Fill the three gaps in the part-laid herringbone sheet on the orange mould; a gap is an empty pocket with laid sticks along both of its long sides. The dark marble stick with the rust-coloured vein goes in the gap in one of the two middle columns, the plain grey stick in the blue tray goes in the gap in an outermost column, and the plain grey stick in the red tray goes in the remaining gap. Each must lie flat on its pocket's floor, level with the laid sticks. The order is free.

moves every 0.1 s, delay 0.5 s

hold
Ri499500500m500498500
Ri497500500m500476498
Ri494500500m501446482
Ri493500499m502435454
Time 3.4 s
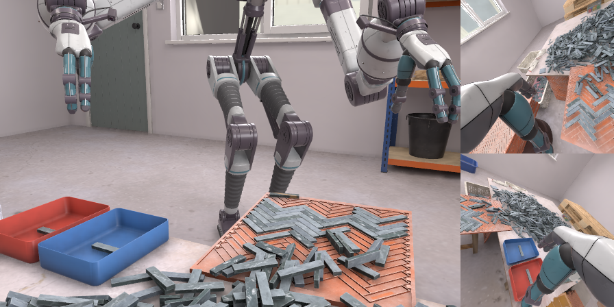C513 R420521464500600500530500405119t521486652i530630654m506630655e373473596 L600526465501600500469500595119t521514652i530370654m506370654e610523591

Rm502455449
Rm502482466
hold
Rm500498492
Ri500499500m500499494
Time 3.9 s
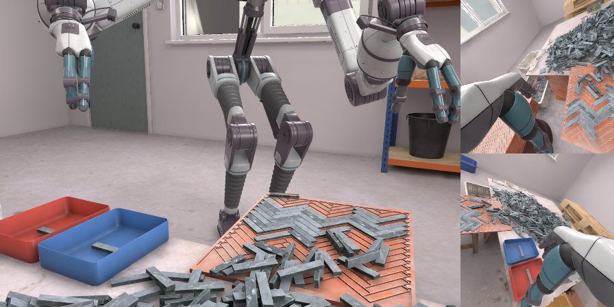C513 R420521464500600500530500405094t521486652i524628654m507573632e373473596 L600526465501600500469500595119t521514652i530370654m506370654e610523591

R500501499500501500500t500503501i500496501m500500496
R499503498500502500500t500507501i499494500
R497508495500504500500t500510501i499494499
R496512493499507500500t500510500i500495498
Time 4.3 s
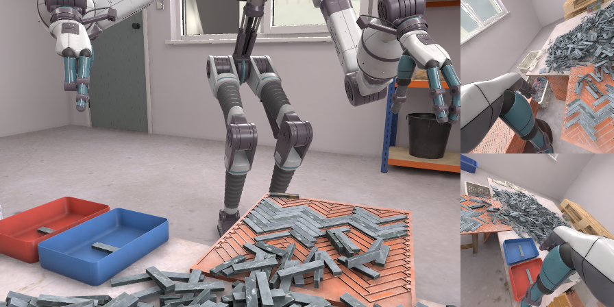C513 R420521464500600500530500405083t521486652i522626654m508554597e373473596 L600526465501600500469500595119t521514652i530370654m506370654e610523591

R495516490499511500500t500510500
R493520488498513500500t500510500i500496499
R491524484498516501500t500510500i500493500
R490529483498518501500t500509499i500490496
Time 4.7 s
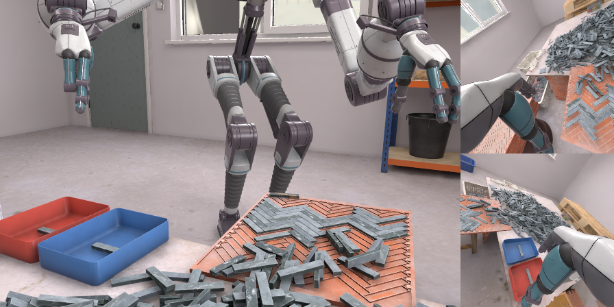C513 R419523463500600500527500404071t522494653i521615657m508554593e374474595 L600525465501600500469500595119t521514652i530370654m506370654e610523591

R490530481498519501500t501510493i501490490
R490530481498519500500t502511485i502491485
R490529481497519501500t502510483i503492486
R490530481497519501500t501506487i502492491
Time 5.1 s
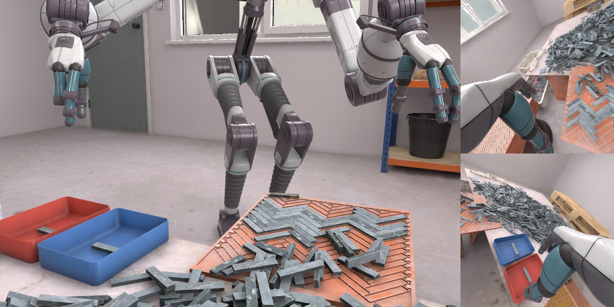C513 R416531458500600499509499400054t522507653i521608655m508554593e378481593 L600525465501600500469500595119t521514652i530370654m506370654e610523591

R491530482498519501500t500506494i501491496
R491530484498517501500t500508498
R493530486498514502500t500509500i501495500
R494529489498512502500t500498501i500499500
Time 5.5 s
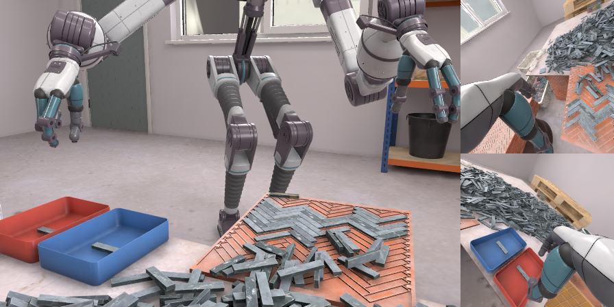C513 R412543450500600497482497402032t524521639i524594639m508554593e387493589 L600526465501600500469500595119t521514652i530370654m506370654e610523591

R496529492499509501500t501503498i501493498m500500497 L500500500
R497529495499506501500t500500499i500499500m500499500
R498527497t500504500m500500501
R500524499t500502500i500499500m500500501
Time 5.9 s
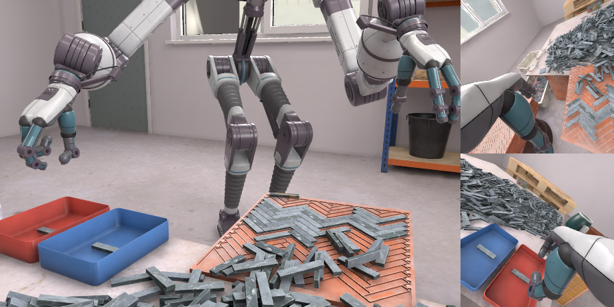C513 R409556443498600495459495409019t524530633i525585635m508554593e399504583 L600526465501600500469500595119t521514652i530370654m506370654e610523591

R499520500t500506498i501493498m500500497
R500516501t500501500i500501500m500501500
R500512501m500500501
R500508500
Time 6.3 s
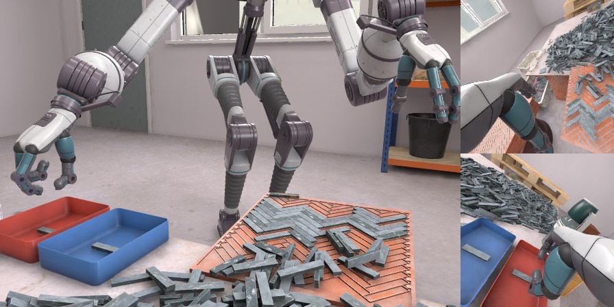C513 R407568440497600494450494413016t524532633i526582635m508554592e406510581 L600526465501600500469500595119t521514652i530370654m506370654e610523591

Ri500501501
hold
hold
R500501500
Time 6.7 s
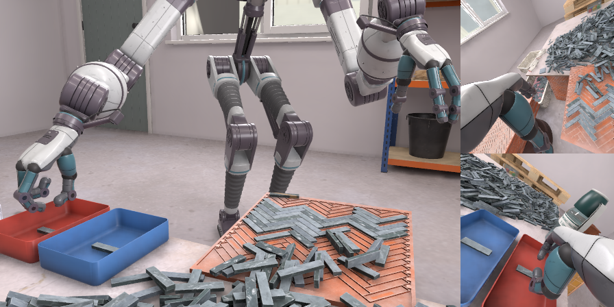C513 R407575440497600494450493413013t524535633i526581634m508554592e409511581 L600526465501600500469500595119t521514652i530370654m506370654e610523591

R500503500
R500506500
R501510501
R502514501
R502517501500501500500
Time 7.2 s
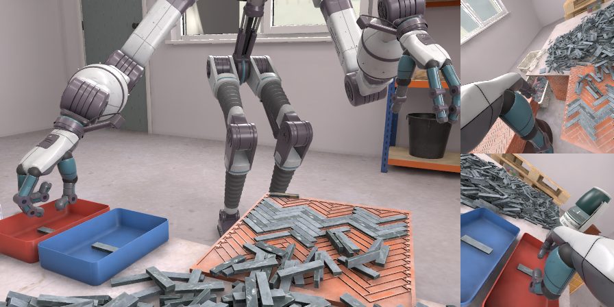C513 R407576440497600494450493413014t524534633i526583635m508554593e409512581 L600526465501600500469500595119t521514652i530370654m506370654e610523591

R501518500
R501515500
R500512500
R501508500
